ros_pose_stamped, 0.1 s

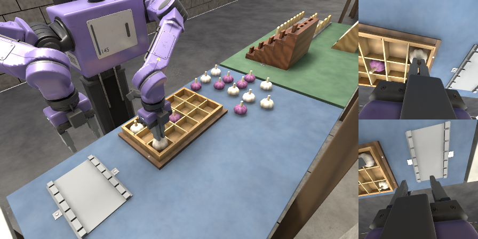R 452 -340 172, 0 0 -100, 1 -100 0, 60. L 518 -138 80, 0 0 -100, 2 -100 0, 8. Base. Camera 933 -426 582, -55 51 -66, 71 70 -5
right_pose: {position: {x: 0.4523, y: -0.3402, z: 0.1725}, orientation: {x: 1.000, y: 0.007, z: 0.001, w: 0.001}}
right_gripper: {position: 0.0602}
left_pose: {position: {x: 0.5183, y: -0.1383, z: 0.0803}, orientation: {x: -1.000, y: -0.009, z: 0.002, w: 0.001}}
left_gripper: {position: 0.0083}
base: {forward: 0.0000, left: 0.0000, turn_left: 0.000}

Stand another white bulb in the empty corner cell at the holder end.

right_pose: {position: {x: 0.4521, y: -0.3399, z: 0.1727}, orientation: {x: 1.000, y: 0.008, z: 0.001, w: 0.001}}
left_pose: {position: {x: 0.5187, y: -0.1373, z: 0.0626}, orientation: {x: -1.000, y: -0.009, z: 0.000, w: 0.000}}
left_gripper: {position: 0.0055}
